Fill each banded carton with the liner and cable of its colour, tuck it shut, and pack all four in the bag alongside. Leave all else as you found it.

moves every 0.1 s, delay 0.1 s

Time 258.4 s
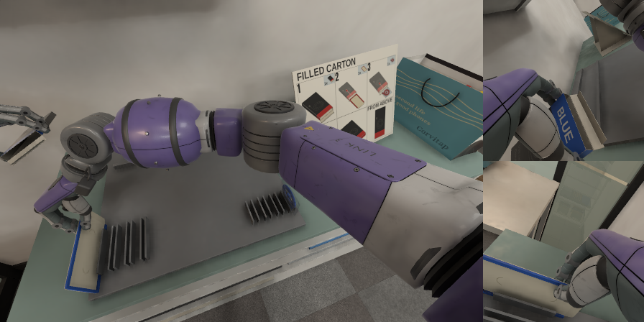C550 R417599290500598479402496480000t515542624i524552625m507553625r490540563e514550306 L379573328526594522427534441084t515501625i523402625m506402626r490456556e393540250 E481549

R500494500i498492497r500500497 L508501501497495500500
R499487500 L513500502496492500500
R499477500r500501497 L518500503494488501500
R499466500e500478505 L522501504492486501500
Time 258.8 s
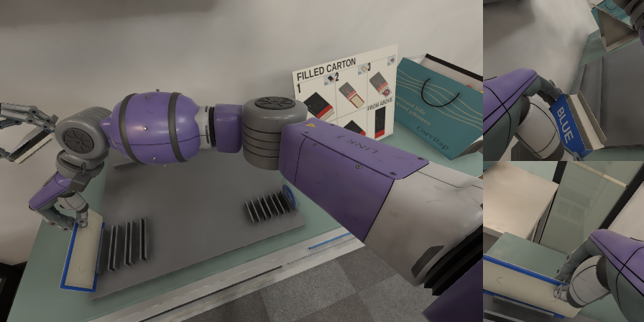C550 R417595290500598479402496480000t515542624i523552625m507553625r490541559e514548306 L384574329524595519433530432084t515501625i523402625m506402626r490456556e390544245 E481549

R504461501499501499500e503471508 L525501504491485500500
R510462503499503499500r500501498e509472510 L525501504491485500500
R518468506498507497500 L526501504491484500500
R527477509497511496500 L525501505492484500500
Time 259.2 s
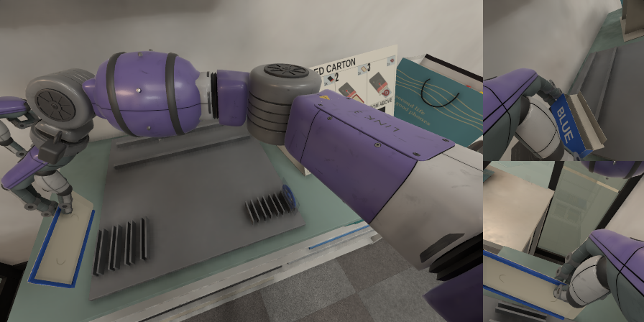C550 R419580291500598478401497484000t515542624i523552625m507553625r490542556e516538310 L394574330519598510449519416084t515501625i523402625m506402626r490456556e387546237 E481549

R535486512496514495500 L526501505491484500500
R540493513496516494500 L525500505491484500500
R542497514496517493500e540488511 L525500505491484500500
R544498514495517492500e542488509 L525501504491484500500
